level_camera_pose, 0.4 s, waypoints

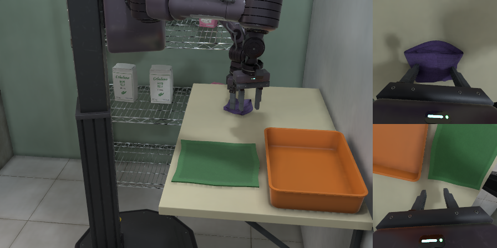R 208 598 1309, 0 100 0, -98 0 -20, 44. L 206 725 1624, 0 100 1, -46 1 -89, 80. Base. Camera 1531, 0 45 89, 100 0 0
R552650577500600500402500480044 L552681656500600501454501411080 B500500500

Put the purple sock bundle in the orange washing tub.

L551682656500600500455500411061 B501500500
